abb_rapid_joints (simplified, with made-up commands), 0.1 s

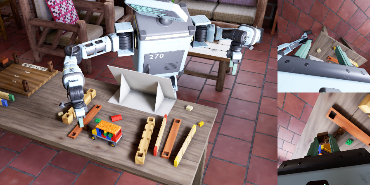R joints 112 75 -102 82 90 -79 -94, 466 -564 127, 0 -2 -100, -98 -19 1, 31. L joints 111 71 -66 123 103 -109 129, 380 339 312, 1 -1 -100, 97 -26 1, 75. Torso joints 445. Base. Camera 1785 -447 1244, -80 13 -58, 18 98 -2
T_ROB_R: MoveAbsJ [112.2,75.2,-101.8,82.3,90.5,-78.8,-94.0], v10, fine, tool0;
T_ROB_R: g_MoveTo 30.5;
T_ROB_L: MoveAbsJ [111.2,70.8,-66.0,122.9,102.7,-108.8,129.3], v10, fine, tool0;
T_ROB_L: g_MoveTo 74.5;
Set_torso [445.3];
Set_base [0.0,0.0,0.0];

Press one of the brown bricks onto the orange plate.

T_ROB_R: MoveAbsJ [112.8,72.3,-99.9,85.4,90.4,-81.1,-97.9], v300, fine, tool0;
T_ROB_R: g_MoveTo 0.2;
T_ROB_L: MoveAbsJ [111.3,70.8,-65.9,122.9,102.8,-108.8,129.3], v10, fine, tool0;
